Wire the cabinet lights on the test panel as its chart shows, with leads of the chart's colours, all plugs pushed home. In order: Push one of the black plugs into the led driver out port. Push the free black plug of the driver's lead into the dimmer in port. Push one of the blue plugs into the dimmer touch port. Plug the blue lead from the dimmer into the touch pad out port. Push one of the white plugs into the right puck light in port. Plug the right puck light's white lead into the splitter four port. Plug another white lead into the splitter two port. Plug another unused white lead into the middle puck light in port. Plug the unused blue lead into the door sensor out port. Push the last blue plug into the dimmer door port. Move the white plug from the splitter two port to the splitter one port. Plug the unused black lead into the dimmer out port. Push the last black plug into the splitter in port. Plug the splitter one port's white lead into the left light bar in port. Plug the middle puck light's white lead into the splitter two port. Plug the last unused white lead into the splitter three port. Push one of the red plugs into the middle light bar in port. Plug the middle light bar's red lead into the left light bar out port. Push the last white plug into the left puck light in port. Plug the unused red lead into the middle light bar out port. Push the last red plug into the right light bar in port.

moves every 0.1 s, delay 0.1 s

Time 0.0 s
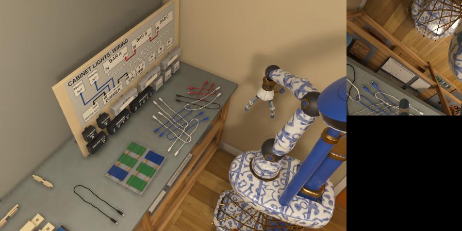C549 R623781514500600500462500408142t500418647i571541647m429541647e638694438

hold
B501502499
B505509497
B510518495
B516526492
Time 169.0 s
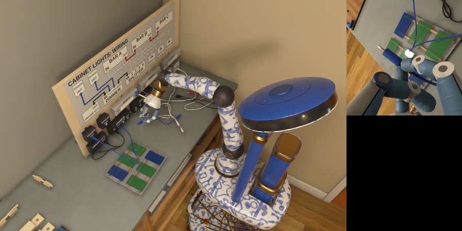C549 R461769483451572451537568563012t500528600i507500642m493500642e555712468

R510449485495509506500
R510449485494509506500
R510448485494509506500
R510448485494508506500
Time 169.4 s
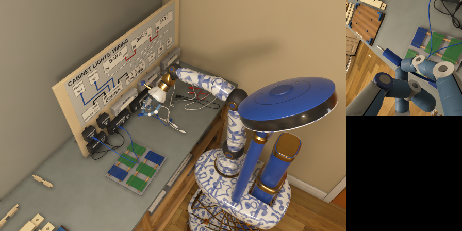C549 R465744476437562454539577550012t500528600i507500642m493500642e571709458

R510449485494508507500
R510449486493508507500
R511449486493508507500
R510449486493508507500
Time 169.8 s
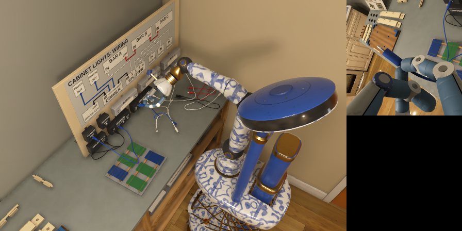C549 R469722470426552458537585538012t500528600i507500642m493500642e581708452

R510448485492507507500
R510449485492507507500
R510450486492507507500
R510449485492506508500
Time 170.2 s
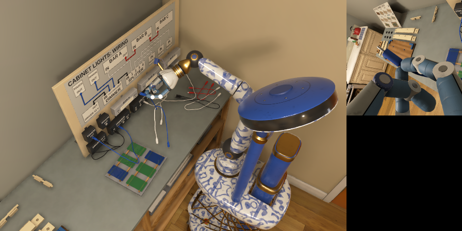C549 R473700464417539461532592525012t500528600i507500642m493500642e587709447

R510450485492506508500
R509454487492505507500
R508458488493504506500
R506464490494503506500
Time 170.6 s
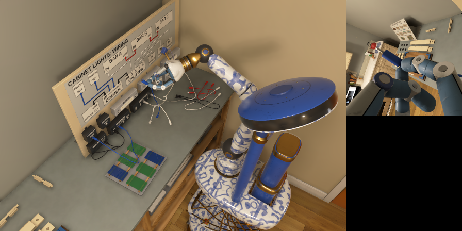C549 R477680458411527464524596513012t500528600i507500642m493500642e589710445

R505472492495503505500
R503484495496502503500
hold
hold
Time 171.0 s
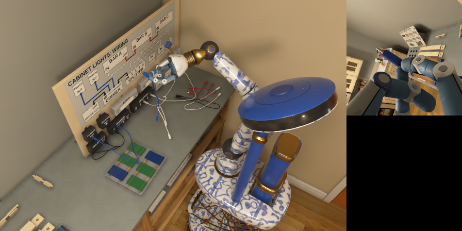C549 R478672456408521466520598507012t500528600i507500642m493500642e590710445

R500500500
hold
hold
hold
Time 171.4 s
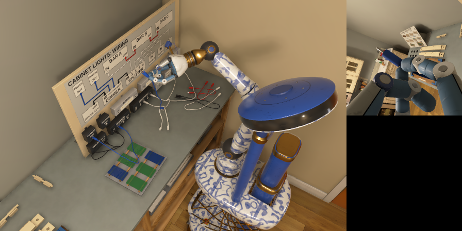C549 R478672456408521466520598507012t500528600i507500642m493500642e590710445

R500501501
hold
hold
hold
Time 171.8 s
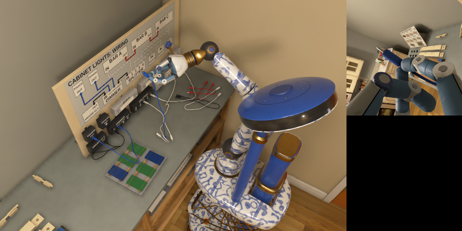C549 R478672456408521466520598507012t500528600i507500642m493500642e590710445

hold
hold
hold
hold
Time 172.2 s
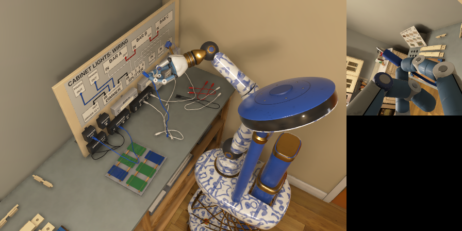C549 R478672456408521466520598507012t500528600i507500642m493500642e590710445

hold
hold
hold
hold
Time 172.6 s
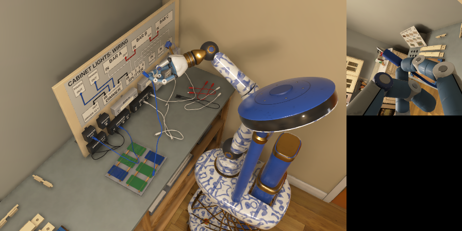C549 R478672456408521466520598507012t500528600i507500642m493500642e590710445

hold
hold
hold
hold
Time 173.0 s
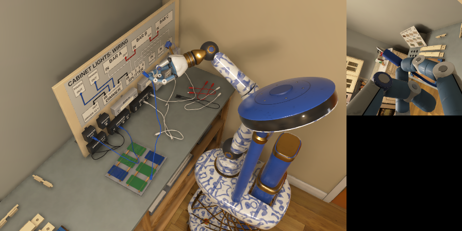C549 R478672456408521466520598507012t500528600i507500642m493500642e590710445

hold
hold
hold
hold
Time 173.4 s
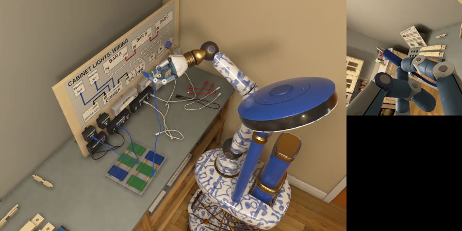C549 R478672456408521466520598507012t500528600i507500642m493500642e590710445

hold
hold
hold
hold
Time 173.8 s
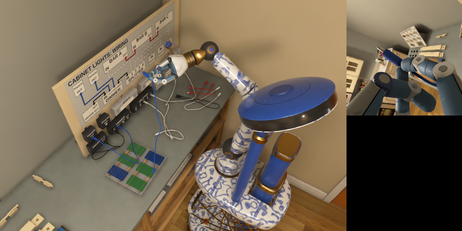C549 R478672456408521466520598507012t500528600i507500642m493500642e590710445

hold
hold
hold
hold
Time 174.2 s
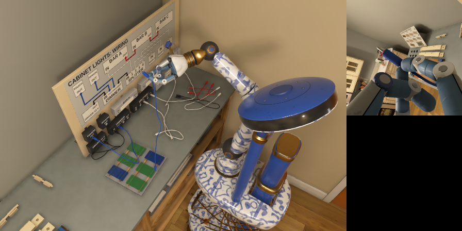C549 R478672456408521466520598507012t500528600i507500642m493500642e590710445

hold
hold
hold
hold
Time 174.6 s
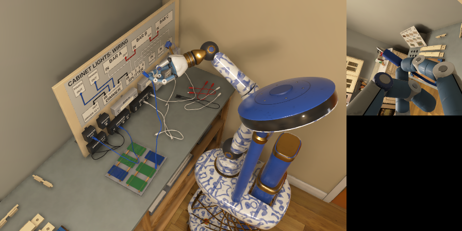C549 R478672456408521466520598507012t500528600i507500642m493500642e590710445

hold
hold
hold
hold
